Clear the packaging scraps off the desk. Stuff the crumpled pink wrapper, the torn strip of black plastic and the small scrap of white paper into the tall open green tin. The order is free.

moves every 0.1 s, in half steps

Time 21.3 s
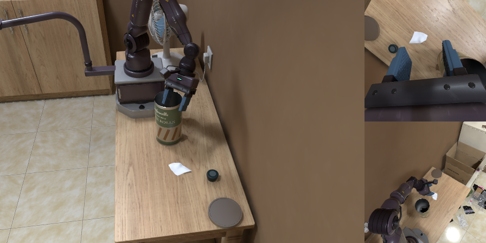C542 R494674456469583453416498553064e472585527

R516566424486512508500e585548435
R512586443485510507509
R508600464484510508500
R503606479485510507500
R504608488489508505500
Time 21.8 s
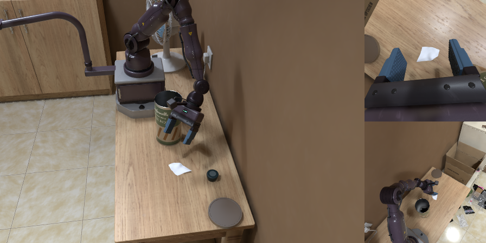C542 R497698444458574447422499562074e494601512

R504604491493504504500
R502588492497502502500
R503566493
R502536496
R500512500
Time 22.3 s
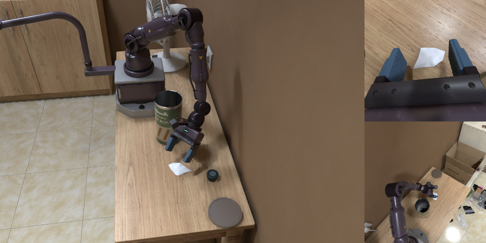C542 R497716443456572446423500563074e506617506

hold
hold
R497520499500500500489
R495544496
R495558496
R496560498
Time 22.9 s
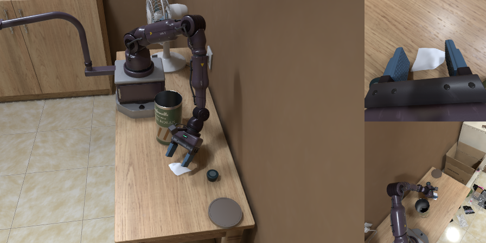C542 R496724442456572446423500564063e509623504

R499550498
R497536499
R500520500
R500508500500500500460
R499504498502500499490
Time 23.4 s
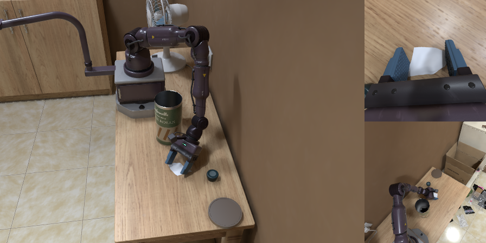C542 R496732442456572446423500564059e512631503

R499504498502500499490
R497502499500500500490
R497502499500500500490
R500504500500500500490
R500502500500500500490
